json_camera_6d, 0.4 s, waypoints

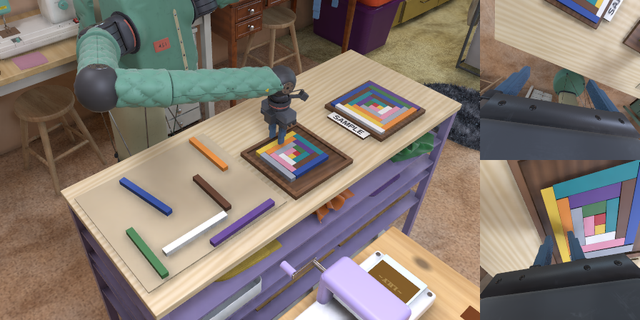R 116 -72 1469, 0 74 67, 63 53 -58, 29. L 295 -518 1600, 0 74 67, -64 52 -57, 110. Camera 983, 0 -74 -67
{"right": {"position": [0.116, -0.072, 1.469], "rotation": [0.780, -0.422, 0.463, 0.626, 0.527, -0.575], "gripper": 0.029}, "left": {"position": [0.295, -0.518, 1.600], "rotation": [0.769, 0.430, -0.473, -0.639, 0.516, -0.570], "gripper": 0.110}}

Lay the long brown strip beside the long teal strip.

{"right": {"position": [0.078, -0.077, 1.414], "rotation": [0.938, -0.232, 0.258, 0.346, 0.632, -0.693], "gripper": 0.029}, "left": {"position": [0.294, -0.519, 1.600], "rotation": [0.769, 0.430, -0.473, -0.639, 0.515, -0.571], "gripper": 0.110}}
